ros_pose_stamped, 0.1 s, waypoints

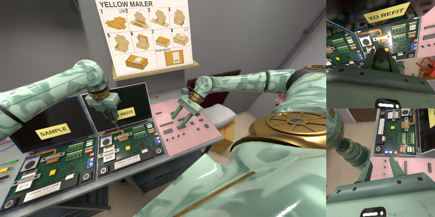R 333 -295 164, 0 71 -71, 100 -1 0, 49. L 511 -45 203, -1 1 -100, -66 -75 0, 33. Base. Head -36 46. Camera 112 -48 587, 56 -41 -72, -59 -81 0
right_pose: {position: {x: 0.3329, y: -0.2951, z: 0.1636}, orientation: {x: -0.656, y: -0.651, z: -0.270, w: 0.269}}
right_gripper: {position: 0.0488}
left_pose: {position: {x: 0.5111, y: -0.0453, z: 0.2028}, orientation: {x: -0.936, y: 0.351, z: 0.006, w: 0.005}}
left_gripper: {position: 0.0333}
base: {forward: 0.0000, left: 0.0000, turn_left: 0.000}
head: {pan: -0.627, tilt: 0.803}

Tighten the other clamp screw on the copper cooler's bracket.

right_pose: {position: {x: 0.3329, y: -0.2945, z: 0.1642}, orientation: {x: -0.658, y: -0.652, z: -0.268, w: 0.267}}
left_pose: {position: {x: 0.5086, y: -0.0540, z: 0.2033}, orientation: {x: -0.999, y: 0.054, z: 0.004, w: 0.003}}
left_gripper: {position: 0.0234}
head: {pan: -0.624, tilt: 0.803}
